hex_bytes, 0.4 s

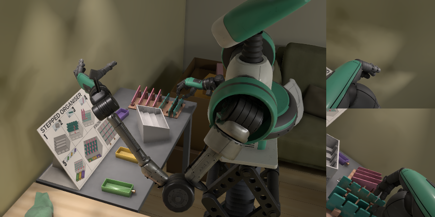R 106 1043 1711, -51 84 19, -79 -54 30, 15, tips 15 32 124, 24 62 126, 6 61 125, -10 40 66, -22 39 60. L -211 587 1158, 26 -17 95, 95 -13 -28, 96, tips 15 12 123, 21 -106 124, 4 -106 125, -13 -107 122, -28 -104 102. Base. Camera 1920, 1 55 84, 100 -1 0

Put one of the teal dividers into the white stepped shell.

8007DE828800800800D8D800800800800800800800800800800800800800800800800800800800800800000800800800800800800800800800800800800800800800800800800
